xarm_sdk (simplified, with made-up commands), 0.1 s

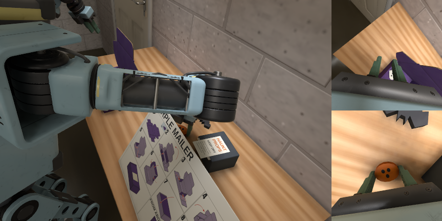R 440 -367 15, 1 0 -100, -1 -100 0, 64. L 584 215 252, 46 -11 -88, 4 -99 14, 30. Base. Camera -140 -593 677, 66 34 -67, 51 -86 6
right.set_servo_cartesian([440.0, -367.3, 15.1, 180.0, -0.4, -0.6])
right.set_gripper_position(492)
left.set_servo_cartesian([583.6, 215.4, 252.2, 170.7, -26.8, 6.4])
left.set_gripper_position(231)
base.move(0.0, 0.0, 0.0)

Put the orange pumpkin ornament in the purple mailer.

right.set_servo_cartesian([446.6, -357.5, 25.1, 179.5, -1.1, -0.6])
right.set_gripper_position(469)
